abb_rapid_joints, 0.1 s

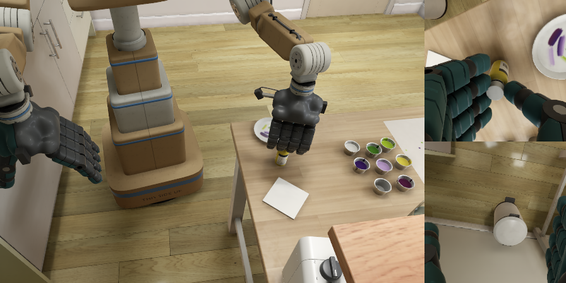R joints 54 15 60 17 -112 -81, 662 -242 217, 0 0 -100, 0 100 0, 156, tips 0 -96 181, 43 93 184, 14 93 184, -14 93 184, -43 93 184. L joints 41 25 56 27 -93 -32, 650 369 104, 10 -6 -99, -86 50 -11, 16, tips 0 25 180, 43 -17 184, 14 -17 184, -14 -17 184, -43 -17 184. Torso joints 574. Camera 1164 -28 818, -61 20 -76, 29 96 2
T_ROB_R: MoveAbsJ [53.8,14.8,60.2,16.9,-111.8,-81.4], vmax, fine, tool0;
T_ROB_R: g_MoveTo 156.4;
T_ROB_R: Set_thumb [0.0,-95.8,180.6];
T_ROB_R: Set_index [42.7,92.8,183.7];
T_ROB_R: Set_middle [14.2,92.8,183.7];
T_ROB_R: Set_ring [-14.2,92.8,183.7];
T_ROB_R: Set_little [-42.7,92.8,183.7];
T_ROB_L: MoveAbsJ [41.4,25.3,56.4,27.1,-92.6,-31.8], vmax, fine, tool0;
T_ROB_L: g_MoveTo 16.3;
T_ROB_L: Set_thumb [0.0,25.4,180.4];
T_ROB_L: Set_index [42.7,-16.8,183.5];
T_ROB_L: Set_middle [14.2,-16.8,183.5];
T_ROB_L: Set_ring [-14.2,-16.8,183.5];
T_ROB_L: Set_little [-42.7,-16.8,183.5];
Set_torso [573.8];

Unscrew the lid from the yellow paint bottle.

T_ROB_L: g_MoveTo 0.4;
T_ROB_L: Set_thumb [0.0,13.5,175.9];
T_ROB_L: Set_index [42.7,-12.8,181.5];
T_ROB_L: Set_middle [14.2,-12.8,181.5];
T_ROB_L: Set_ring [-14.2,-12.8,181.5];
T_ROB_L: Set_little [-42.7,-12.8,181.5];
